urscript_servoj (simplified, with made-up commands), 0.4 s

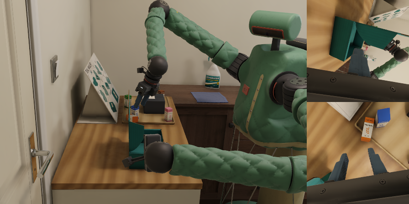R joints 126 26 -121 118 -87 78 -45, 687 -59 125, 29 -26 -92, -76 -65 -6, 44. L joints 76 68 -75 93 151 -73 9, 765 375 124, -8 -93 -37, -3 -37 93, 0. Torso joints 541. Camera 1033 1337 647, -27 -90 -33, -96 27 4
right: servoj([2.1927, 0.4563, -2.1044, 2.0614, -1.5144, 1.3591, -0.7828])
right: rq_move(153)
left: servoj([1.3321, 1.1902, -1.3154, 1.6171, 2.6427, -1.2755, 0.1579])
left: rq_move(255)
set_torso([0.541])

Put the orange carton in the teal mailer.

right: servoj([2.1911, 0.4627, -2.1362, 2.0571, -1.4904, 1.3917, -0.5406])
